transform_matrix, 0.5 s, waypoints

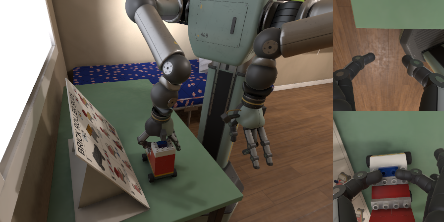R 509 8 68, -12 -21 -97, -82 57 -2, 19, tips 0 -19 129, 23 78 145, 0 18 131, -23 80 145. L 380 252 130, -1 0 -100, -56 -83 0, 44, tips 0 32 145, 23 -103 129, 0 -30 147, -23 -103 129. Base. Camera 928 355 530, -70 -51 -50, -62 79 5
right matrix: -0.560 -0.820 -0.121 0.509 -0.793 0.572 -0.207 0.008 0.239 -0.020 -0.971 0.068; gripper: 0.019; thumb: 0.000 -0.019 0.129; index: 0.023 0.078 0.145; middle: 0.000 0.018 0.131; ring: -0.023 0.080 0.145
left matrix: 0.828 -0.560 -0.006 0.380 -0.560 -0.828 -0.001 0.252 -0.005 0.004 -1.000 0.130; gripper: 0.044; thumb: 0.000 0.032 0.145; index: 0.023 -0.103 0.129; middle: 0.000 -0.030 0.147; ring: -0.023 -0.103 0.129
base: 0.000 0.000 0.000

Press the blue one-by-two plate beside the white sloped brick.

right matrix: -0.561 -0.819 -0.119 0.511 -0.792 0.574 -0.208 0.009 0.239 -0.022 -0.971 0.065; gripper: 0.004; thumb: 0.000 -0.006 0.121; index: 0.023 0.077 0.145; middle: 0.000 -0.002 0.121
left matrix: 0.828 -0.561 -0.006 0.379 -0.561 -0.828 0.001 0.252 -0.006 0.003 -1.000 0.131; middle: 0.000 -0.031 0.146; ring: -0.023 -0.102 0.130
